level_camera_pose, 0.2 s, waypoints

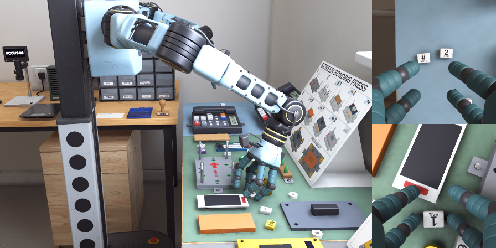R 148 477 865, -43 88 -18, -39 0 92, 31, tips 19 -23 131, 19 24 131, -19 23 131, -19 -24 131. L 134 390 1673, 31 95 0, 0 0 -100, 30, tips 19 23 131, 19 -23 131, -19 -24 131, -19 23 131. Base. Camera 501, -1 33 95, 100 2 0
R537619466457588482461500592031t500500500i500500500m500500500r500500500 L533597668531595500500500400030t500500500i500500500m500500500r500500500 B500500500

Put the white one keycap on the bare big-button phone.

R537619466457588482461500592021t500505500i500495500m500495500r500505500 L533597668531595500500500400031t500499500
